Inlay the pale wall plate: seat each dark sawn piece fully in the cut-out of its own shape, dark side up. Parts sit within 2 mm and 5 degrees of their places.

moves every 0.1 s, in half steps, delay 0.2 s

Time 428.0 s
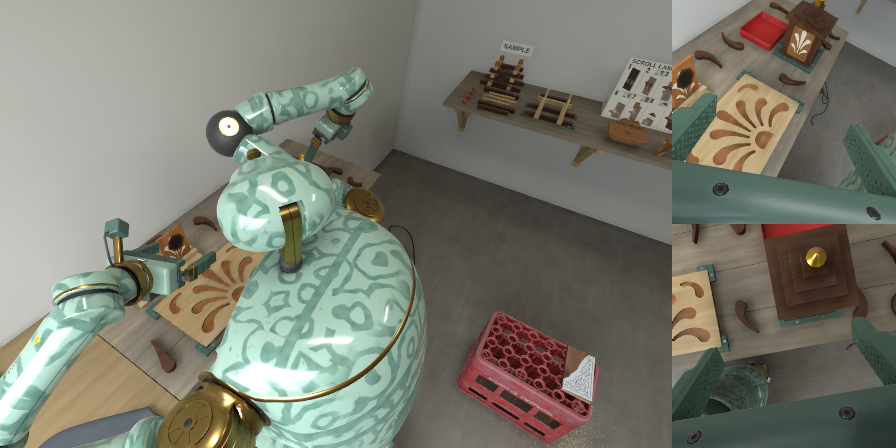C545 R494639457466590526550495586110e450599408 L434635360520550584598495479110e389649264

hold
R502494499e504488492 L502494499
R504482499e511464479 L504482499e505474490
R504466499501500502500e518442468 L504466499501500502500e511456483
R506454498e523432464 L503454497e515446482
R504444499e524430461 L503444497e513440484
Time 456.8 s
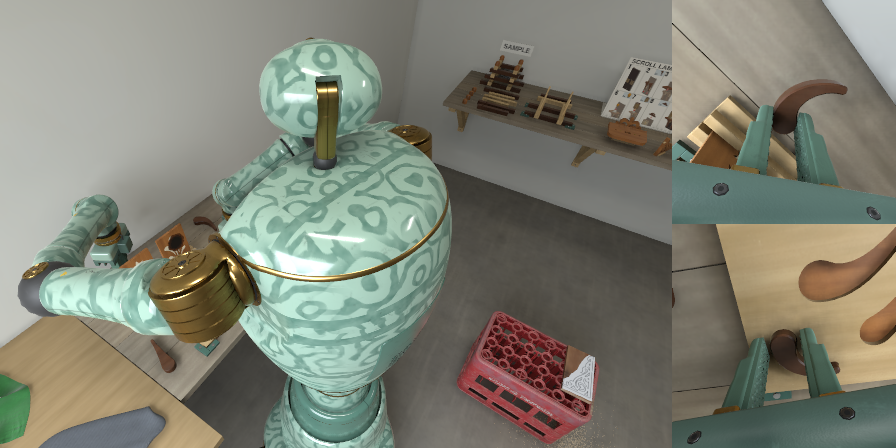C545 R437714432502600498455499411028e493627462 L360702399491600501495499600020e386630331

R498446530499490498500 L531482397499528498500
R496434548499482498540 L548494404499530498500
R499426566501476497540 L567504420497534499500
R501424578504470499540 L584514437497536499500
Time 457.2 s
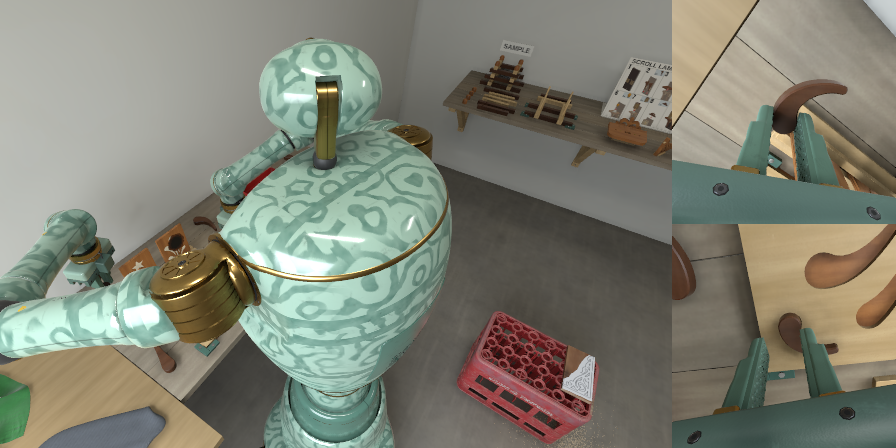C545 R436706435503600498458499409028e494622465 L362696378491600502511499599020e383625308

R503424584504466499531 L596522461499536498500
R506426585506464498500 L603526484499536498500
R509430584508462497500 L603528507500536500500
R511434583509462497500 L599528526500534500500
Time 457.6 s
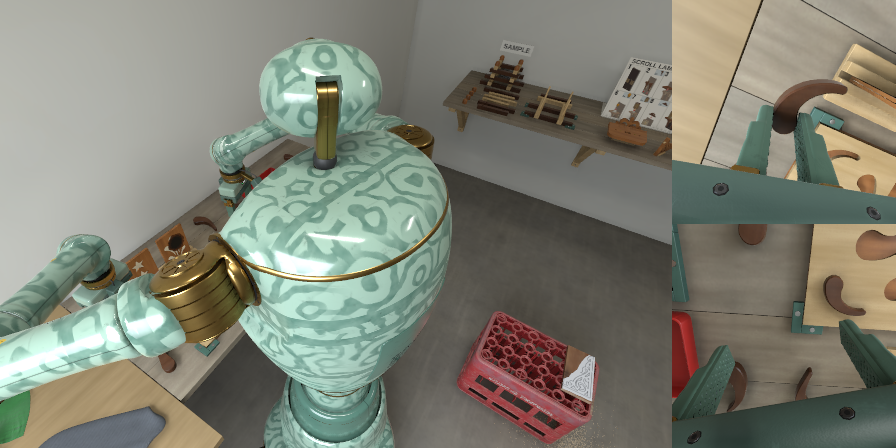C545 R436690451504600500478501402098e500613470 L378698365492600504536499593020e386624292

R514438578511462496500 L583528540499528498500
R517442575511462496500 L561526546499522498500e494526560
R520448572513464495500 L532522541500514500500e496520548
R523452568515464495500 L509516531e499514532
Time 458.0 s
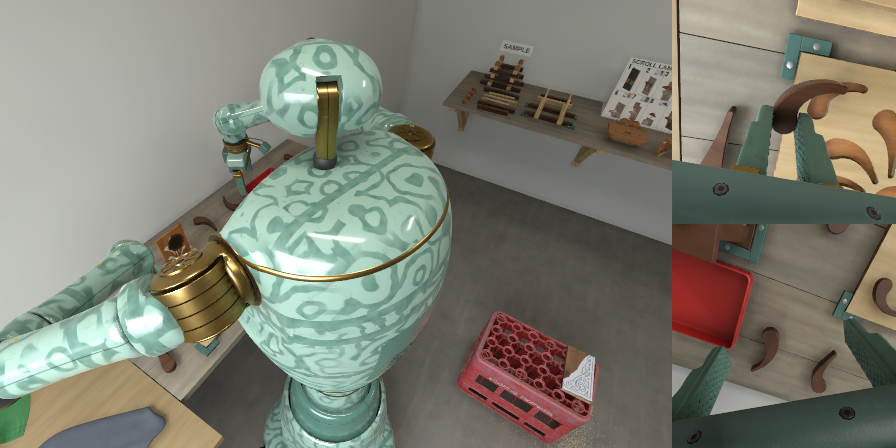C545 R438676468504600507507507400098e505606474 L398704369493600506557499582020e387630297

R525454561516464492500 L499510515500502500500
R528456558516464492500
R531458557516466492500
R533462554518466491500
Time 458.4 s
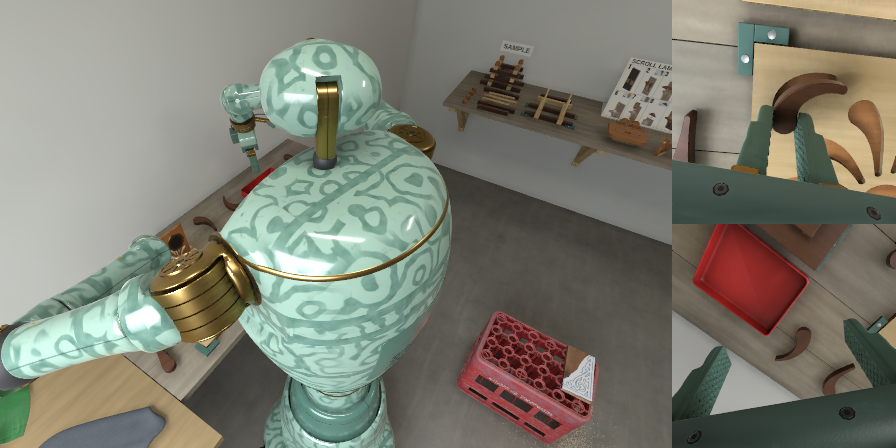C545 R443666483505598518533515407098e511602477 L402708376493600506562500578020e386633305

R536466551519468489500
R536468546519468489500
R539470543519468489500e538488510
R542474540519468487500e546486509
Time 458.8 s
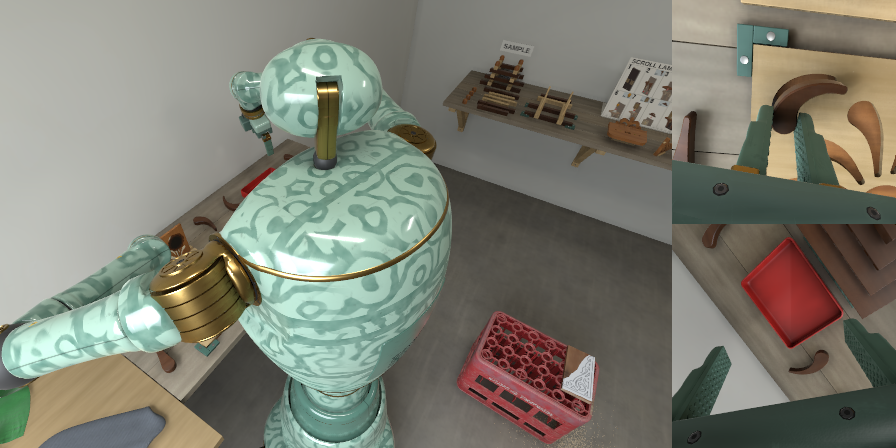C545 R449658494504595531557523421098e518599479 L402708376493600506562500578020e386633305

R545478535520468486500e546496509
R546478532520468486500e552502509
R548482527519468487500e556504507
R551486524519468487500
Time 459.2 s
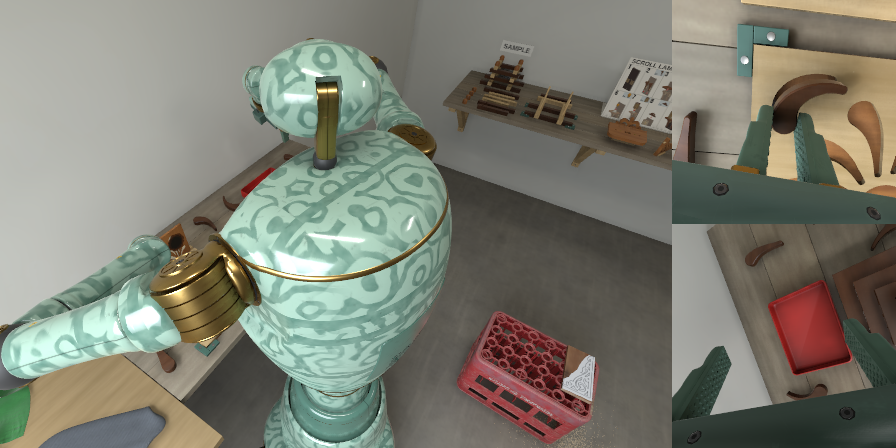C545 R458652503503589545576527441098e528597481 L402708376493600506562500578020e386633305

R554492519520470486500
R557494515520470486500
R559498510518468485500
R563504505518468485500
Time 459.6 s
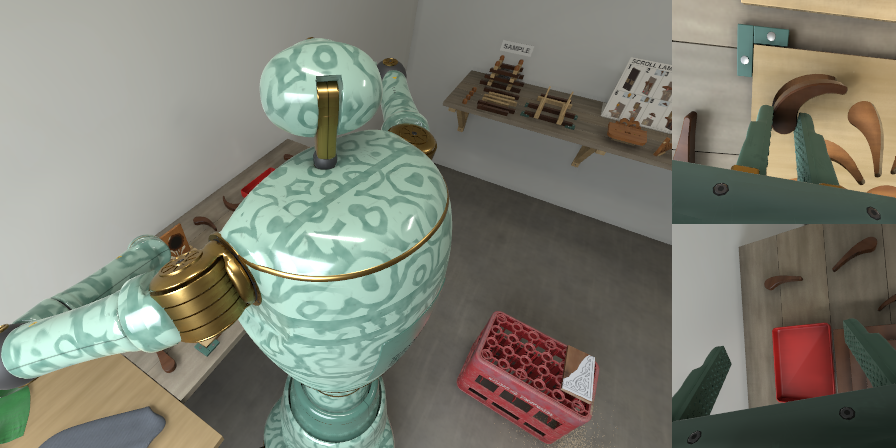C545 R468649508499582558590526465098e540599482 L402708376493600506562500578020e386633305

R566510499518468485500
R568514494518468485500
R570522487516468486500
R574532481514466486500
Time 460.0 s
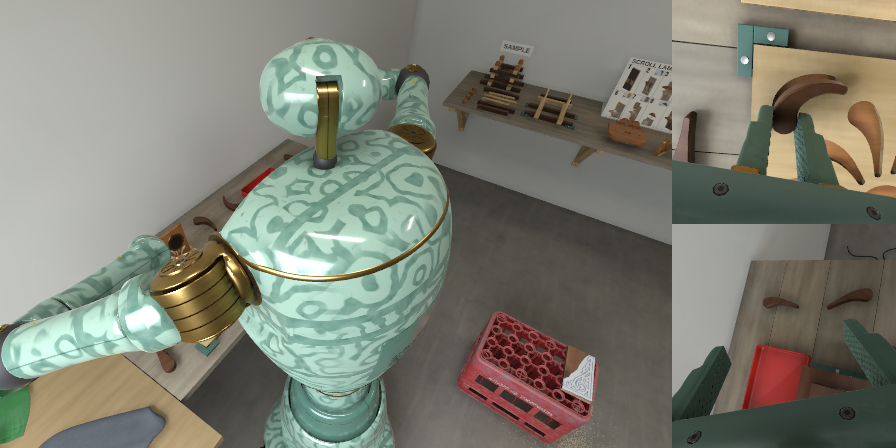C545 R481650509492573567598520490098e557602481 L402708376494600506562500578020e386633305

R578542476513466489500
R578552469513466489500
R574564462511468490500
R568572460510470492500
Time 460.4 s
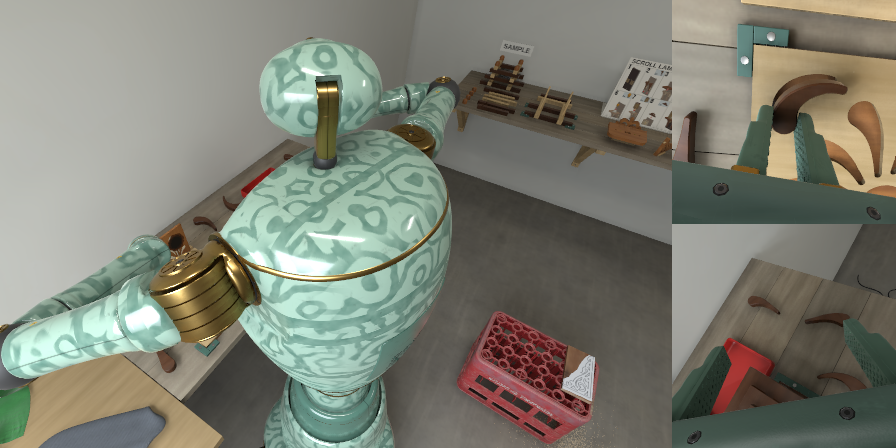C545 R497656506481567572598510517098e578607474 L402708376494600506562500578020e386633305

R563580462507472495500
R553588464505474496500
R540596468506478498500
R527600475504484499500
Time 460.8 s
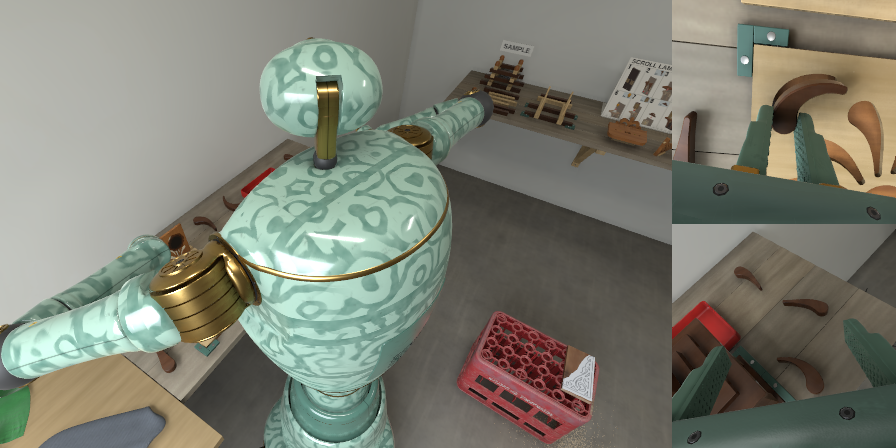C545 R511671498469563571592503538098e595608462 L402708376494600506562500578020e386633305

R523614481498490494500
R495502508502500499500
hold
hold
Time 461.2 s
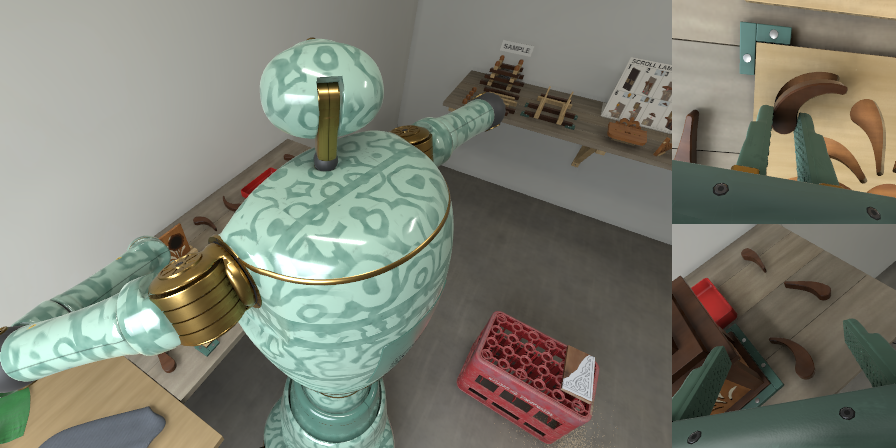C545 R516679493458558570588506547098e598608458 L402708375493600506562499578020e386633305

L499496498
R498498501501500496500
hold
R504500501 L500502500
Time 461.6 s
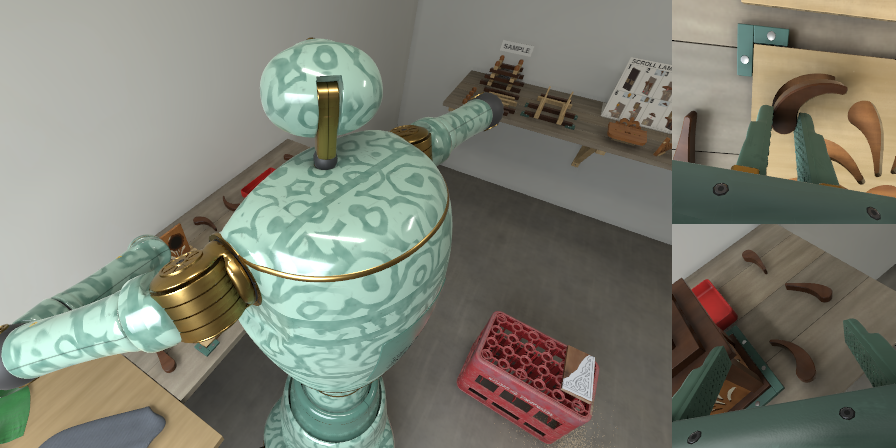C545 R516680494459558570588505548098e598608459 L402708376493600506562500578020e386633305

R515502495 L500508500499502498500
R527510486499500498500 L498514501501504497500
R539528477499498496500 L500514500
R538550475500496494482 L501514497
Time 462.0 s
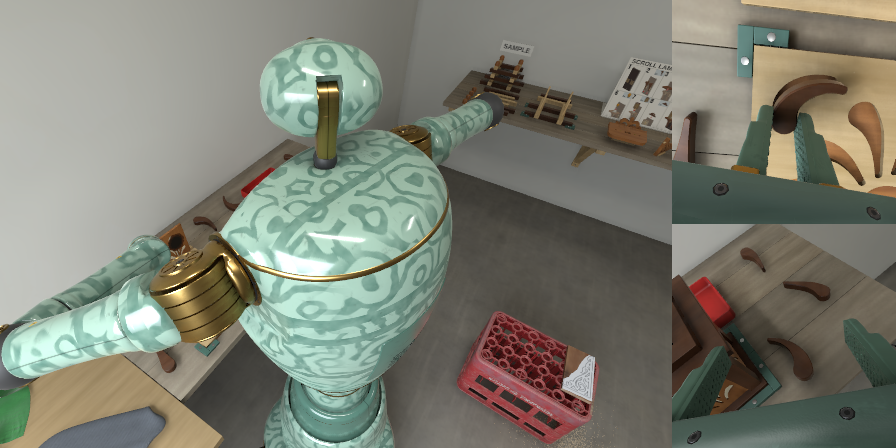C545 R517680493459558570588504548098e599607458 L401708376494600505563500578020e386633305

R526572484500496494500 L502514499500498500500
R507582495500496494500 L503516501
R482572509498496494500 L501516502
R468548516498498494500 L500512500
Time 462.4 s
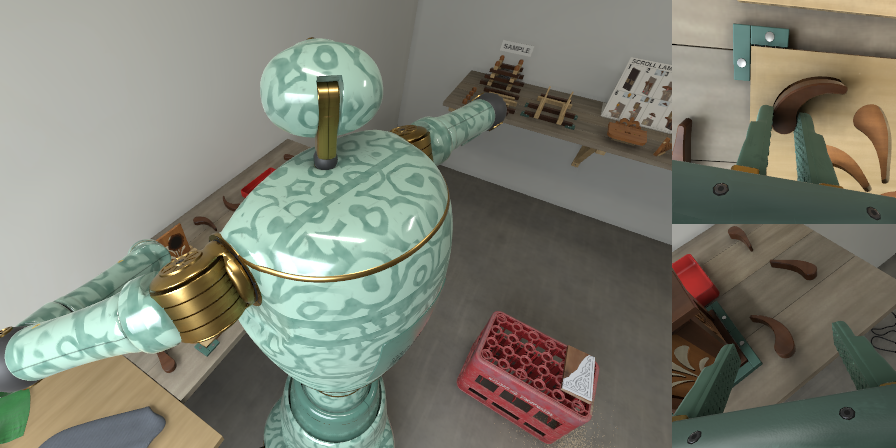C545 R524690489460560569587501550080e598608458 L401711376495600506563499577020e387635305

R468524516 L499506498
R477508513
hold
R496500501
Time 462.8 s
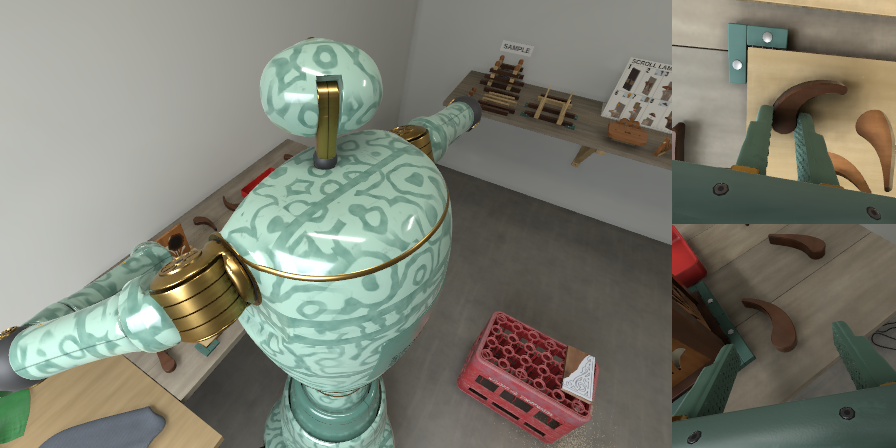C545 R519701492461562568586499551080e588614467 L402714376495600506563499578021e387636306

hold
hold
hold
R496508508500500500471
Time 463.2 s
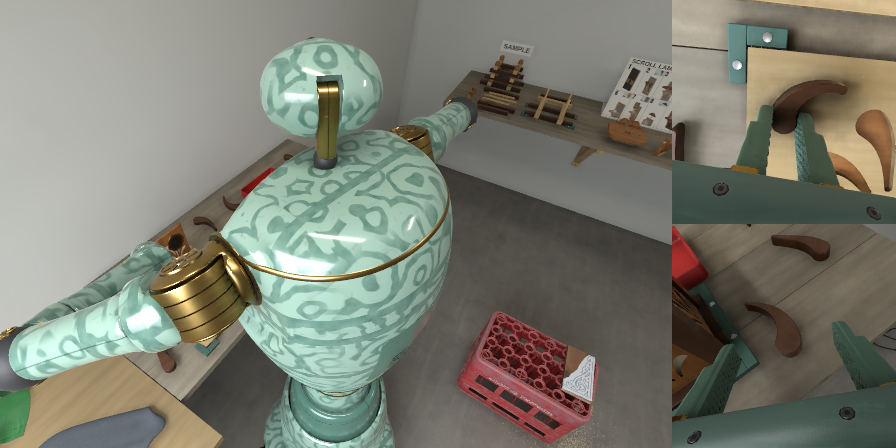C545 R517702493461562568586499551080e587615468 L402714376495600506563498578021e387636306

R491518516
R484530525501500502500
R482536528501502502500
R487538522
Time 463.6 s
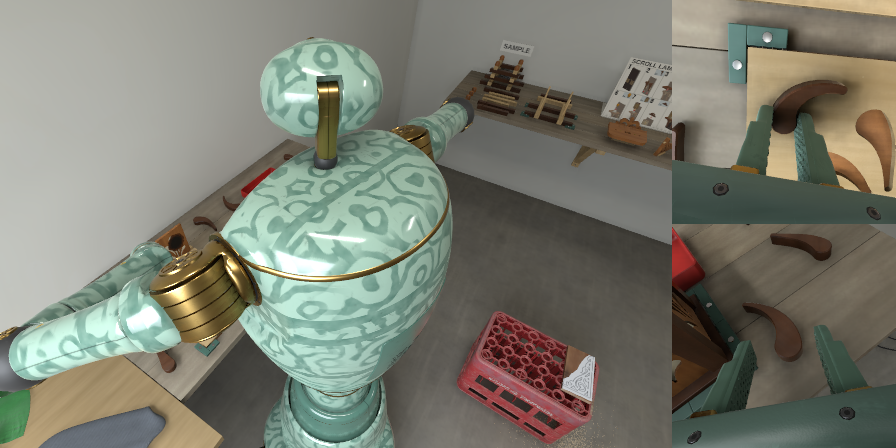C545 R516704495461562568586499551051e585616469 L402714376495600506563498578021e387636306

R492536514
R496528508
R499520503
hold
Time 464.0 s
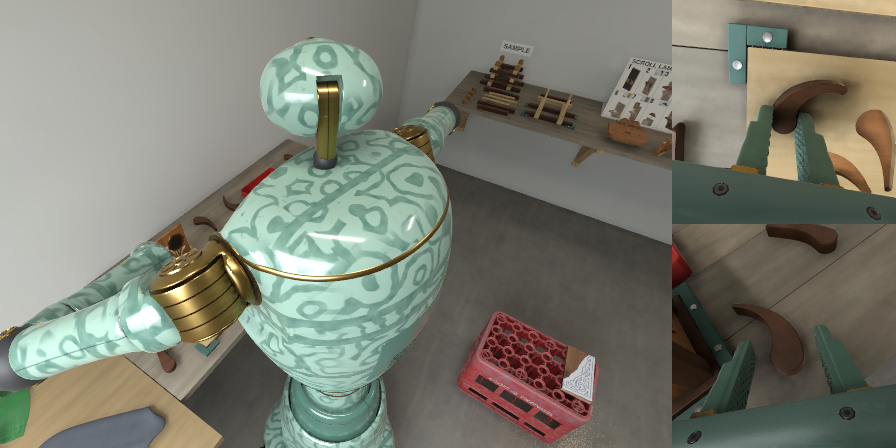C545 R514712499461561569586499550051e578621472 L402714376495600506563498578021e387636306

hold
hold
R500500500500500500468
hold
hold
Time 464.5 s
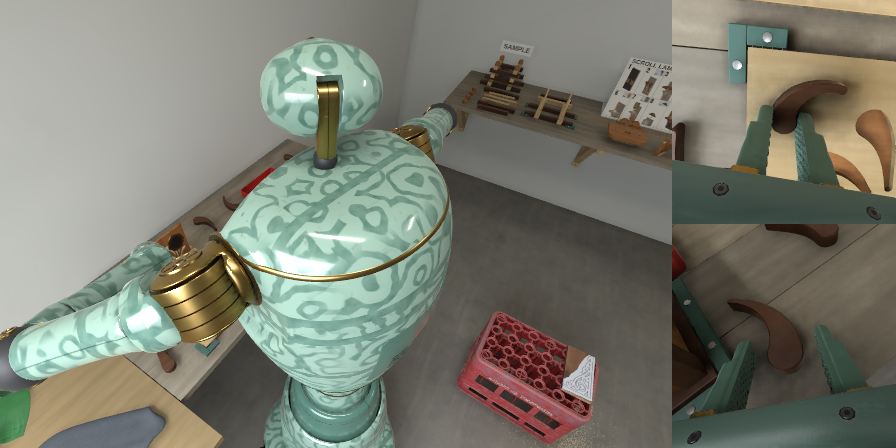C545 R514714500461561569586499550051e576622472 L402714376495600506563498578021e387636306

hold
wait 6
R504484501501502502500 L499502498498500501510
R512464504501502504500 L499502498498500501508
R514440510504502505500 L500498500
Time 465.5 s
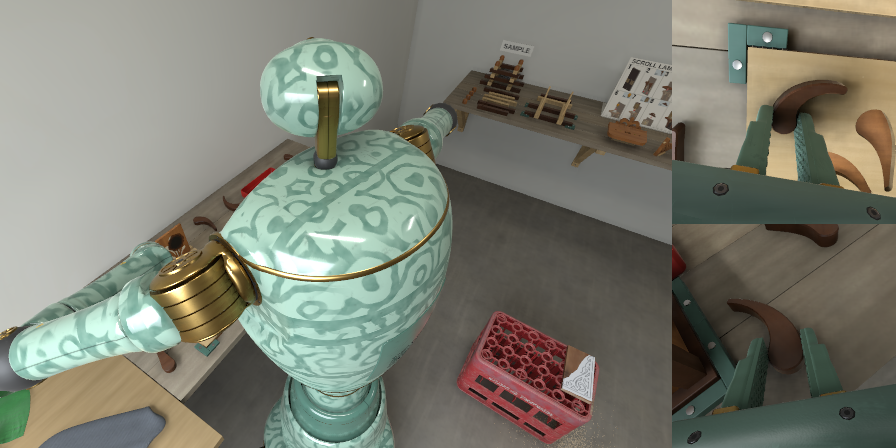C545 R514714500461561569586499550029e576622472 L402714376495600506563498578021e387636306

R514420514505502507500 L502494499
R505404519507500506500 L502486499
R492396524510498505500 L497478499
R475394524512494504500 L491470503505500502500
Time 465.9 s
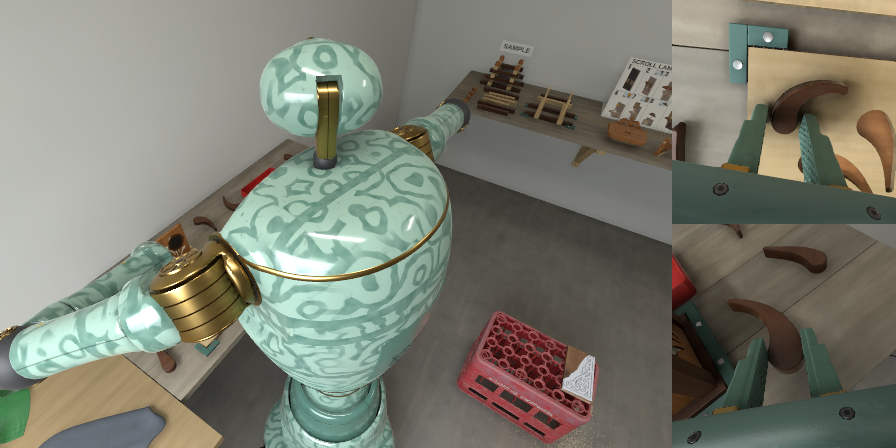C545 R516703501460559570587501549029e585616469 L402713376494600505563499578029e387636306

R460396523514490503500 L483466506508502505500
R447400517514486503500 L469458503512502515500
R436406511513484502500 L457452499516502522540
R424412502515480499500 L455452493520502527540
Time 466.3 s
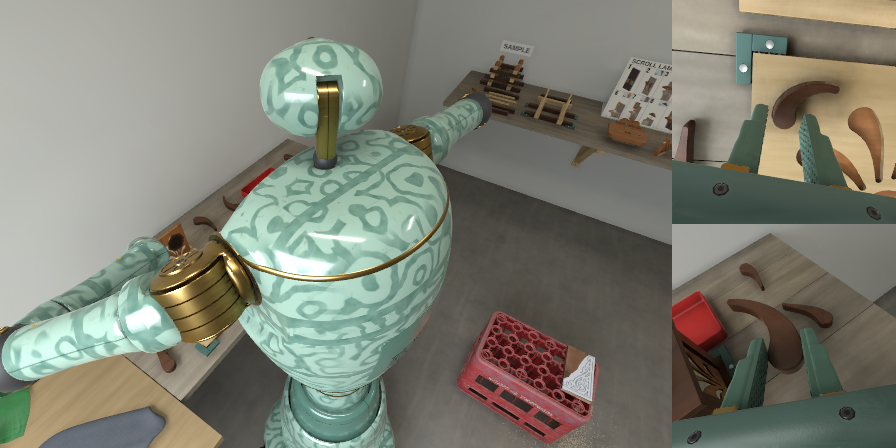C545 R511681506455552573585500552029e593609463 L400708377492599509563498577029e386633304

R417420494514478497500 L457460488522500530540
R411430484512476498500 L462468482522498532526
R407438472510474498500 L466470478524498532500
R406450458508470497500 L471472472524498532500
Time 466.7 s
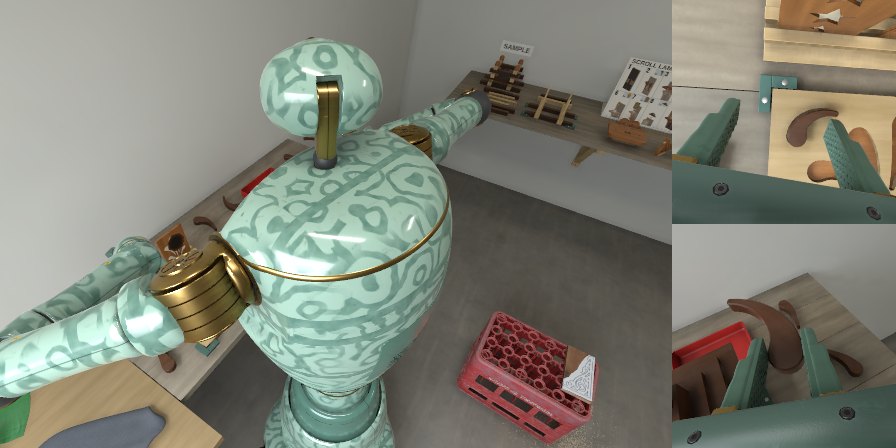C545 R496663507446545571577493563029e591609464 L391698376475594522564499577074e387629295

R405462443507468495500e451498535 L471474466524498532500
R409476431505466496500 L475474462526500531500
R414488421502466495500 L479474461526500531500
R423506411501464496500 L485478465523500528500
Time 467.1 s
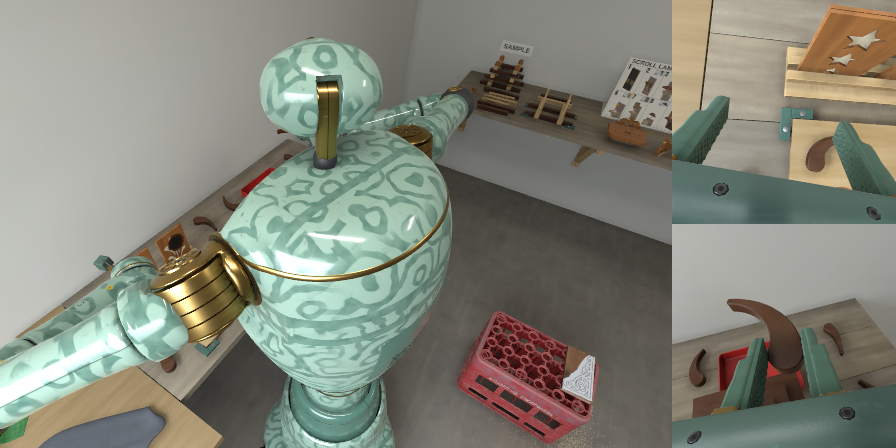C545 R476652499433543560562488578029e582610471 L384692370454581537563500578091e391626283

R431518406501464496500 L488480473520500525500
R445532401498464494500 L491484480516500520500
R455540399495464493500 L496490489509500514500
R465550398493464494500e454516513 L498494494505500507500
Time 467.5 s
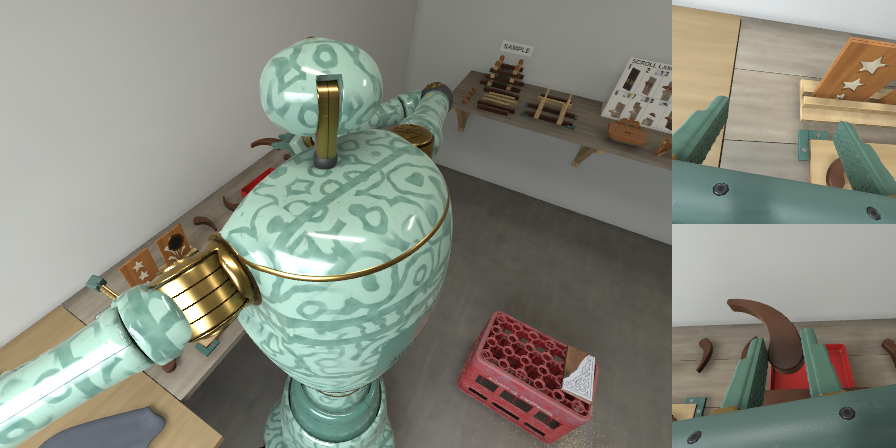C545 R459653481421545542540485590029e570611477 L381688363440563549563499578091e396622272

R474556401493466494500e455518510
R483562402493466494500e460524506
R491566405493468494500e463532503
R496572408492470495500e464538500
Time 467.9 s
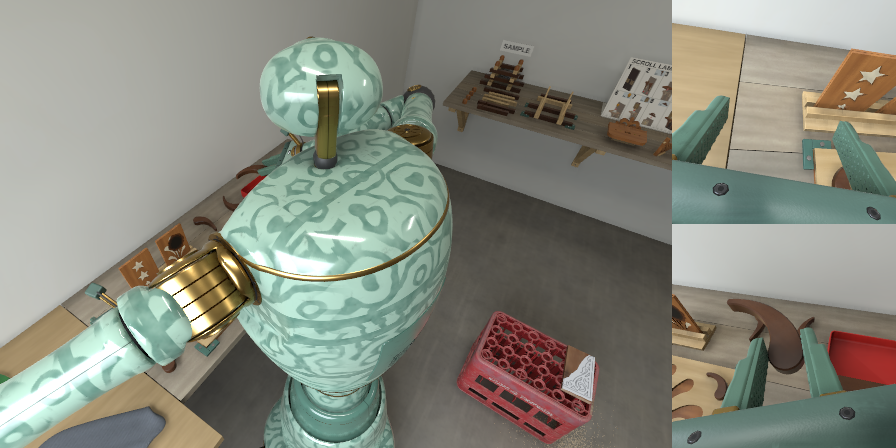C545 R451663460415549519515487598029e560615480 L380686361436557552563499578091e397621271

R501576410491472493500
R507578414493472492500
R515580418493474492500
R518582421495476491500
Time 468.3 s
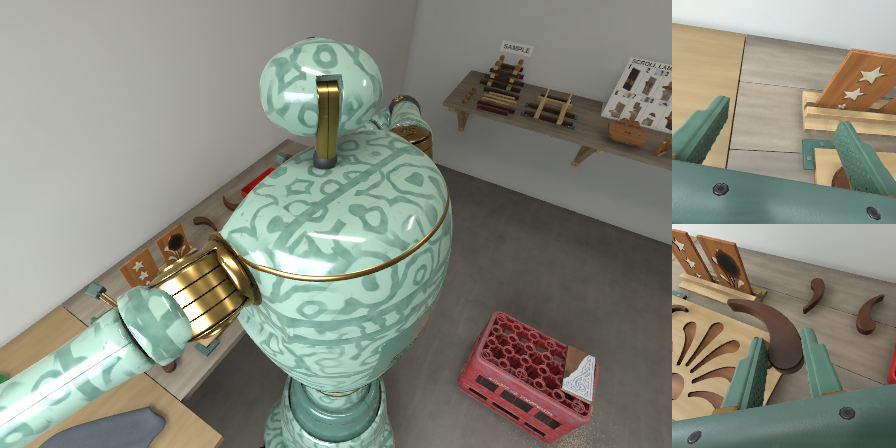C545 R450678440416554498492492599029e551623480 L380686361436557552563499578091e397622271

R522582426495478491500
R522576437495482493500
R519568448497486492500
R517554464497490492500
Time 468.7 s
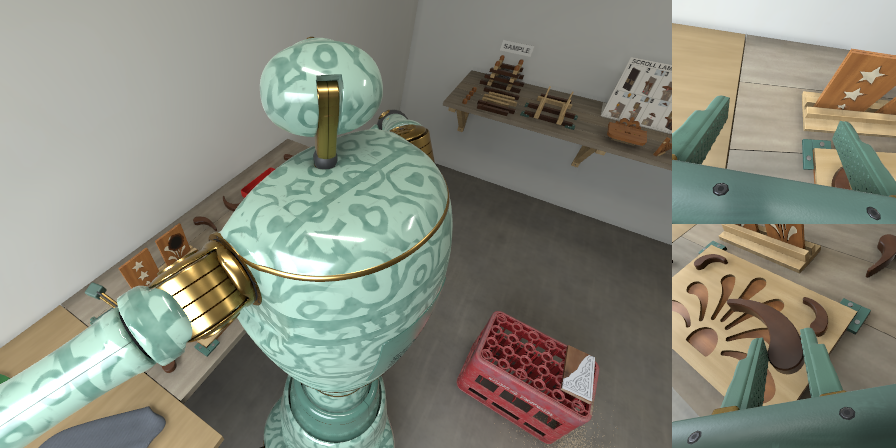C545 R453695423421558481475498597029e545633478 L380686361436557552563499578091e397622271

R511538479
R505518492499498498500
R503504497
hold
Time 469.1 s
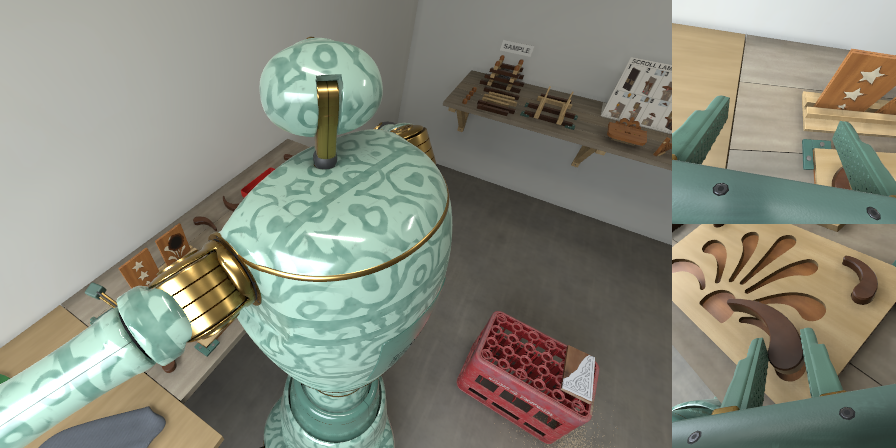C545 R457707415425561474467501594029e543640475 L380686361436557552563499578091e397622271

hold
R501504504
R502508506
R502510506
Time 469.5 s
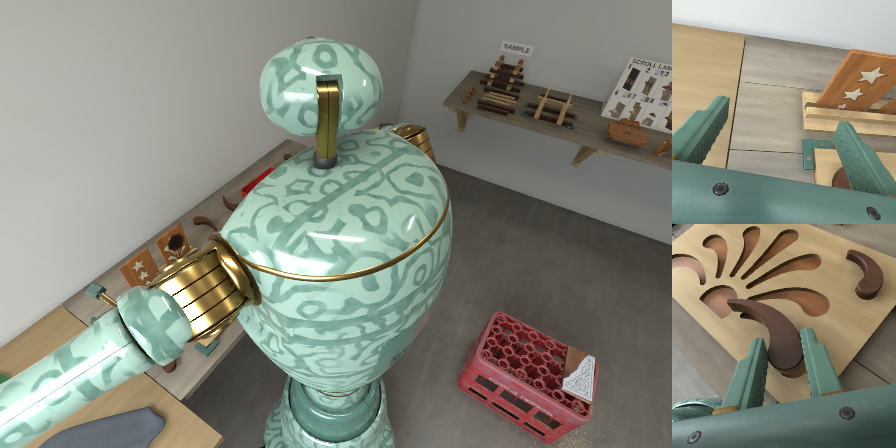C545 R457708415425561473467501594029e543640475 L380686361436557552563499578091e397622271

R501512502
R499514498500502500500
R497514497
R497514499
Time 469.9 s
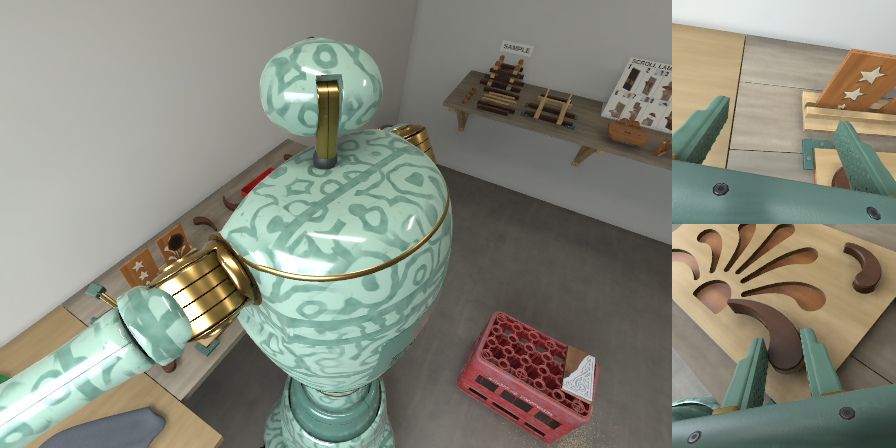C545 R457710416425561473467501594029e543641474 L380686361436557552563499578091e397622271

R500514500
hold
R503504501
hold
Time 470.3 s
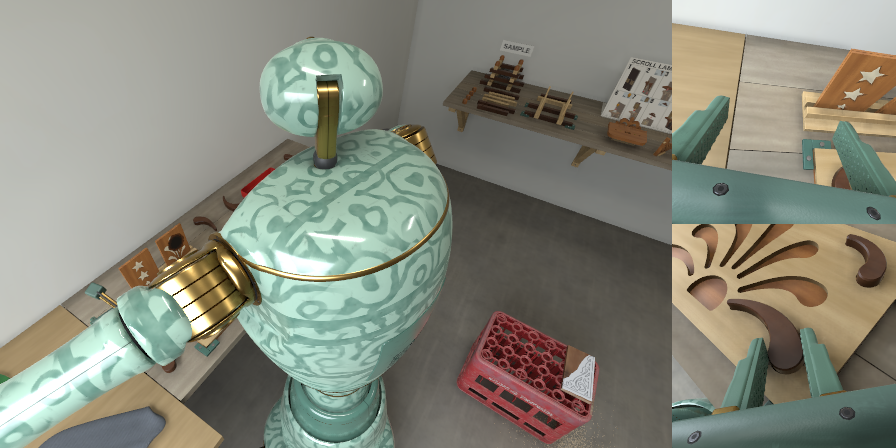C545 R457713415425561474468501595029e543643473 L380686361436557552563499578091e397622271

hold
R503504501502500499510
R503502501502500499509
hold
R500494500
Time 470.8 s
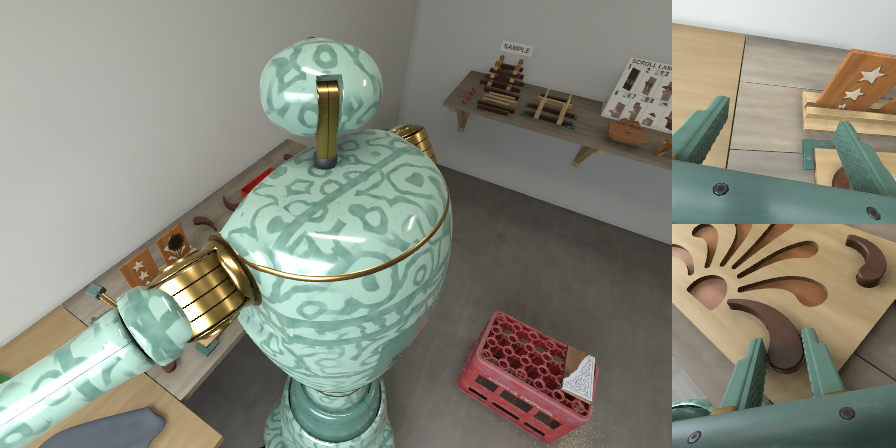C545 R457713415425561474468500595040e543643473 L380687361436557552563499578091e397622271

R500486500
R498480501
R494474502
R489470506
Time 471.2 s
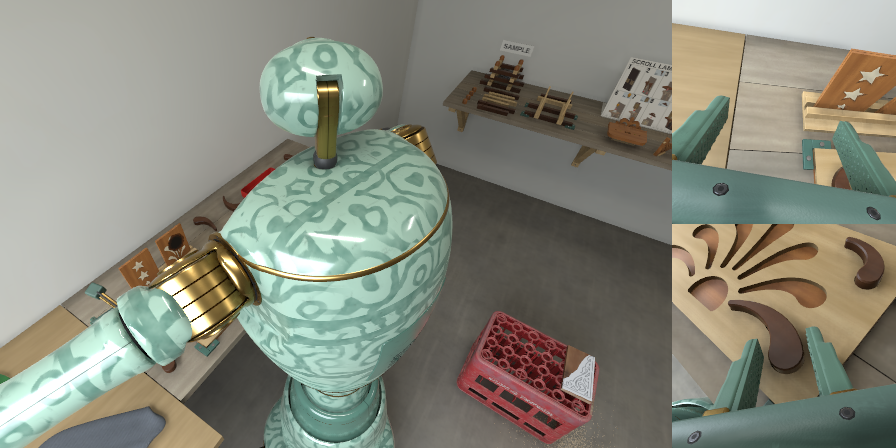C545 R457711416425561474468500595038e543643473 L380686361436557552563499578091e397622271

R472470521500504500500
R452474537499506498540
R434478552501508497540
R424482560501510497540
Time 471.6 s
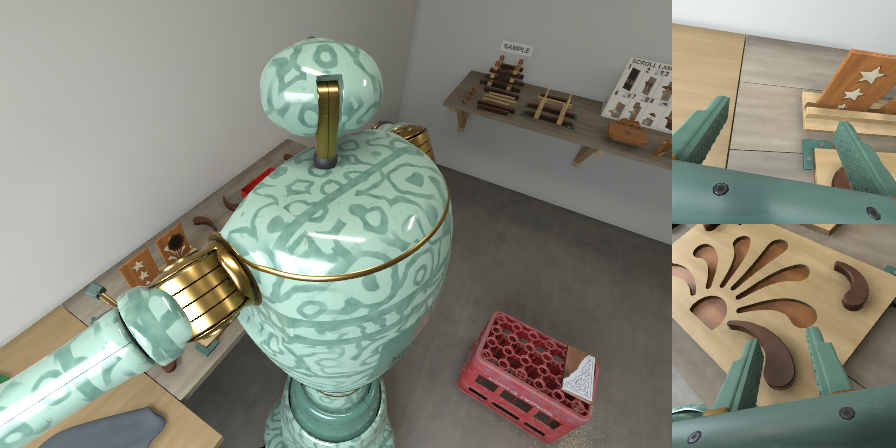C545 R453706419425561476469500595038e541639475 L380686361436557552563499578091e397622271

R423486564501510497523
R424486566504510499500
R425488568503512497500
R425490568501512497500
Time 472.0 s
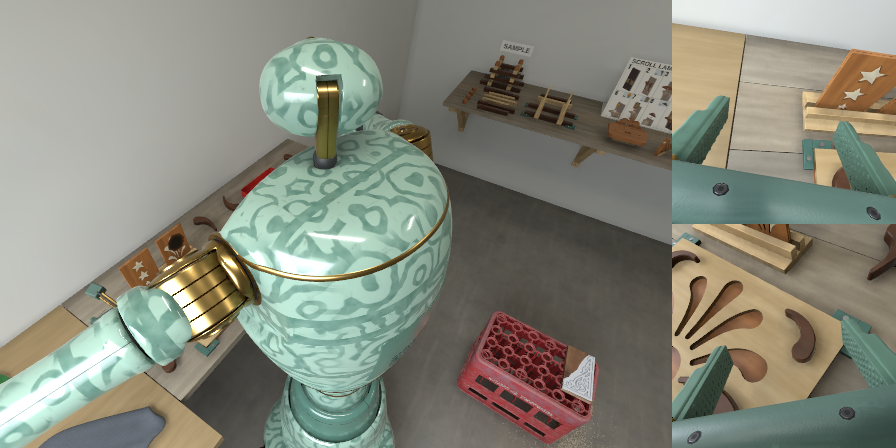C545 R437702431425563481475500597094e530631477 L380686361436557552563499578091e397622271

R424490566501510497500
R425492568501510496500
R424496566501512496500
R427500563499512496500
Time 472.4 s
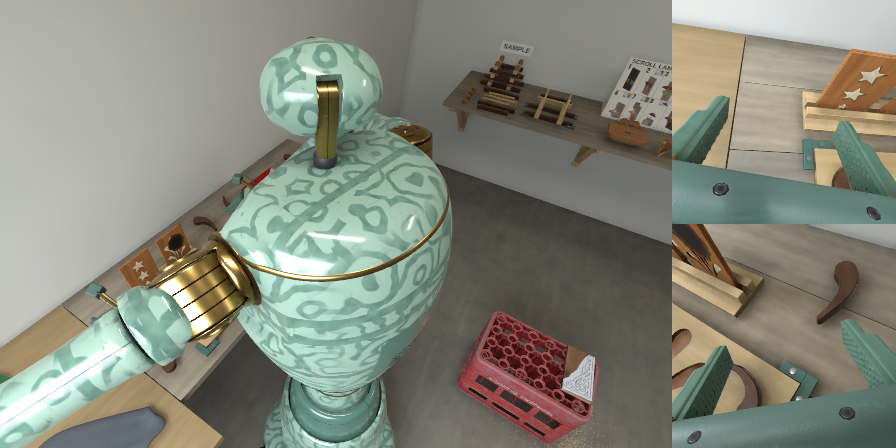C545 R420701445425565487483500599094e518625477 L380686361436557552563499578091e397622271

R435504556499510496500
R444506546501508496500
R459506532501506497500
R473506519 L502500499
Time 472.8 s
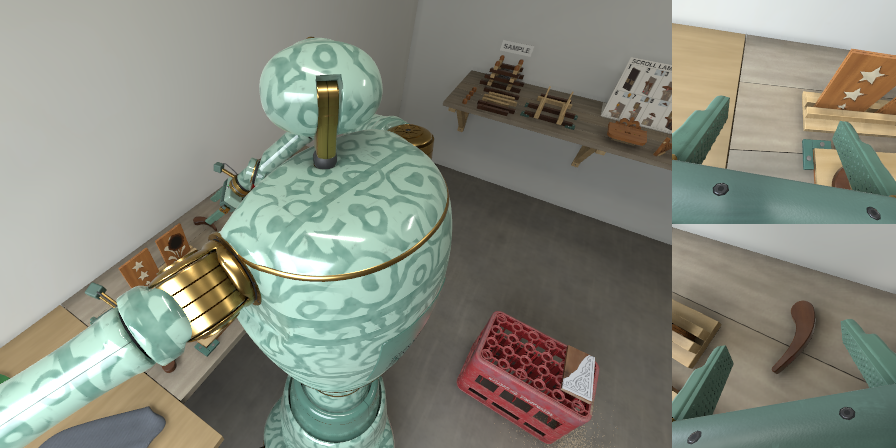C545 R405701458426567492490502600094e503619471 L380686361436557552563499578091e397622271

R488504509500502500500
R497502503500502500500
hold
hold
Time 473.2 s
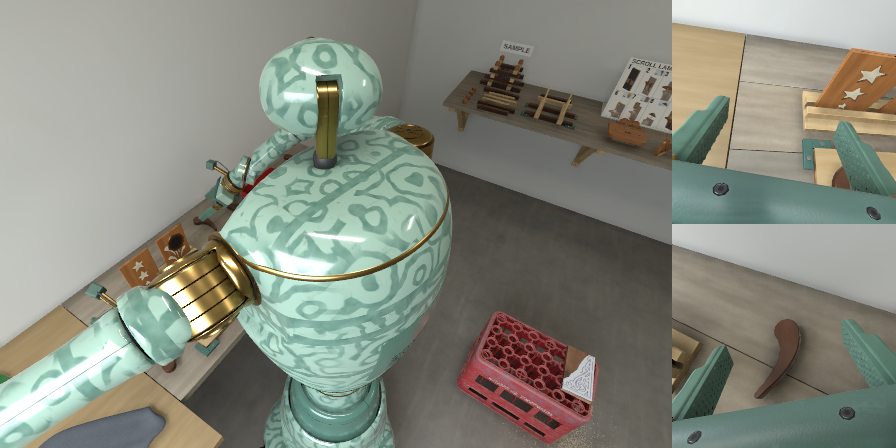C545 R400703462426567493493502600094e496618467 L380687361436557552563499578091e397622271

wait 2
R491508499500500500460
R478518497500498500460
R464530496500496500463
R460536495
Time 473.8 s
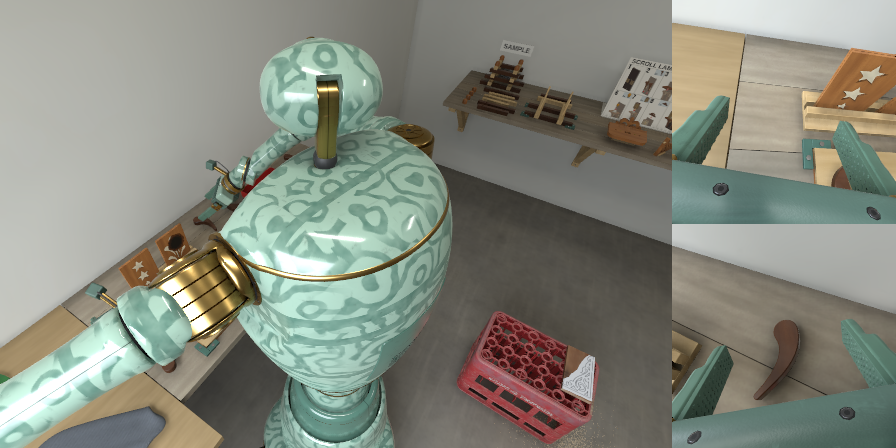C545 R400703462426567494493502600086e495619466 L380687361436557552563499578091e397622271

R466536495502498499500
R478534497502498499500
R489528498
R497520499501500502500
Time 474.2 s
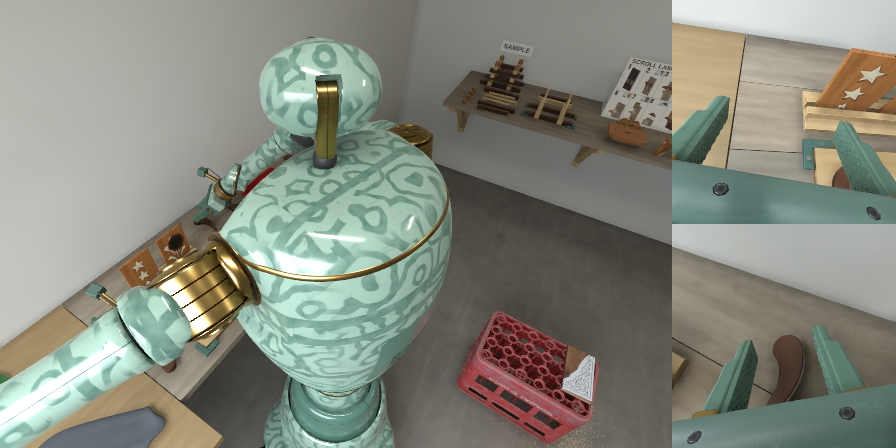C545 R392711461427568492491502600049e486626456 L380687361436557552563499578091e397622271

R500510500
hold
hold
R502500499500500500468
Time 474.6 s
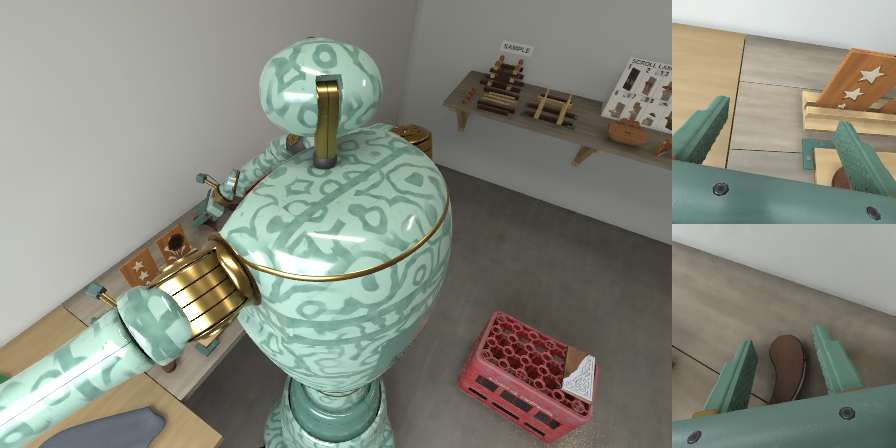C545 R391716461427567492490501599049e485631452 L380687361436557552563499578091e397622271

hold
hold
hold
hold
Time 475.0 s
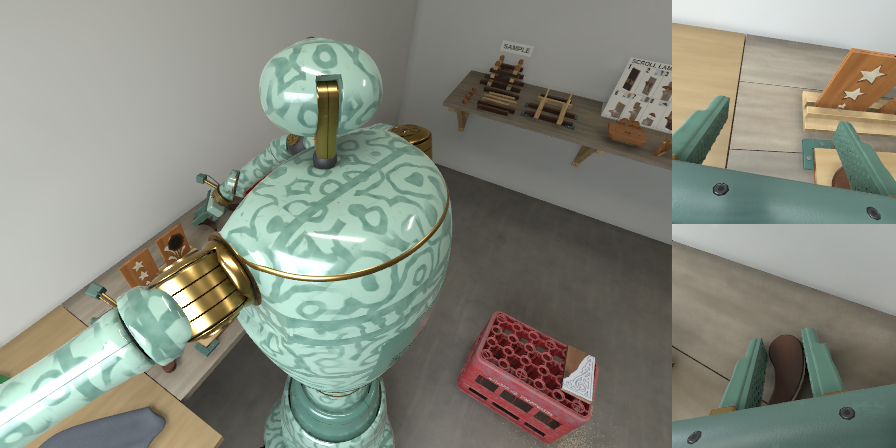C545 R391716461427567492490501599028e485631452 L380687361436557552563499578091e397622271

hold
R500482500
R506462498500498500500
R520444484500492500500
R536438465500484500500
R552450438503474501500
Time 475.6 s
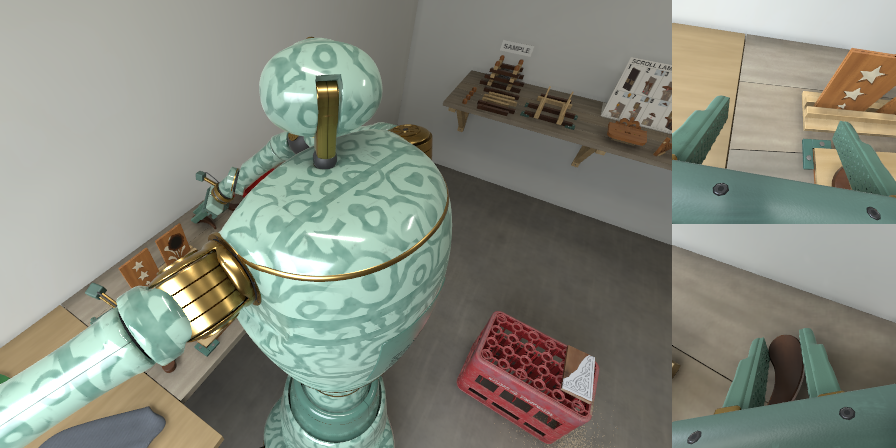C545 R391712461426567492490501599028e485628454 L380687361436557552563499578091e397622271

R565468415503466501500
R564486400503464501500
R557496394503462501500
R548500387503460501500
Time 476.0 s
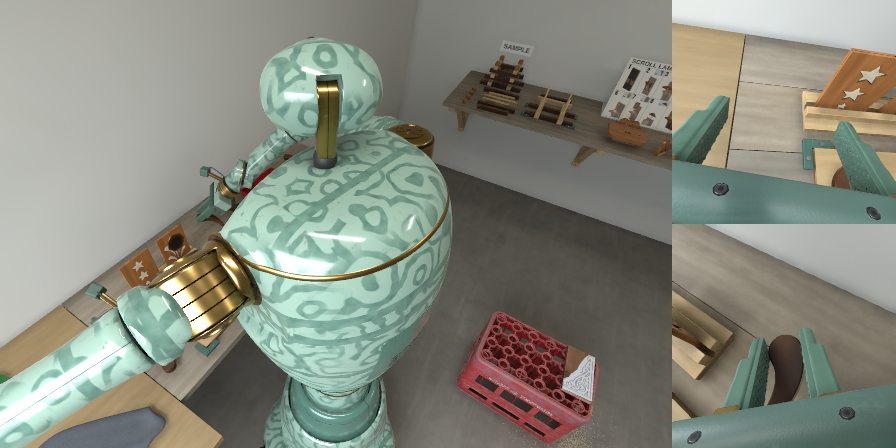C545 R401702449428567481474499596028e494617466 L380687361436557552563499578091e397622271

R542502382502460499500
R535502381501462497500
R527504382501462497500
R520504380499462496500
